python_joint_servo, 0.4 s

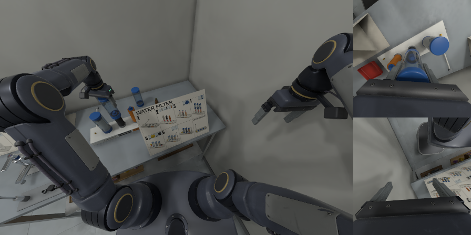R joints 34 -20 16 99 -14 93 -20, 260 -358 382, 0 0 -100, 0 100 0, 110. L joints -12 29 -28 76 -7 73 -25, 513 333 242, 0 0 -100, 24 97 0, 57. Torso joints 575. Base. Camera 45 -5 720, 59 -4 -80, -7 -100 0
right.servo_j([0.590, -0.343, 0.278, 1.724, -0.238, 1.632, -0.349])
right.gripper.move(0.110)
left.servo_j([-0.204, 0.501, -0.495, 1.333, -0.121, 1.281, -0.438])
left.gripper.move(0.057)
torso.move(0.575)
base.move(0.000, 0.000, 0.000)

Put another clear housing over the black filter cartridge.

left.servo_j([-0.144, 0.579, -0.478, 1.456, -0.101, 1.071, -0.449])
left.gripper.move(0.052)
